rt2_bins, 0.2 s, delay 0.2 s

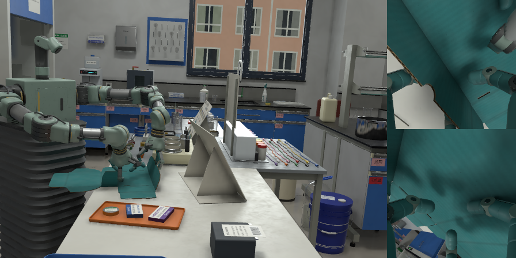R 498 98 874, -32 44 -84, -45 -85 -28, 51, tips 0 -34 134, 28 16 135, -29 17 135. L 558 209 893, -10 -11 -99, -64 -76 15, 54, tips 0 34 135, 31 -19 136, -29 -19 135. Base. Camera 1753 -1064 1389, -59 79 -17, 79 61 5

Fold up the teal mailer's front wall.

0 128 128 128 128 128 128 131 128 128 128 128 128 128 128 128 128 119 120 123 120 134 128 184 128 123 127 122 131 126 134 130 126 128 128 128
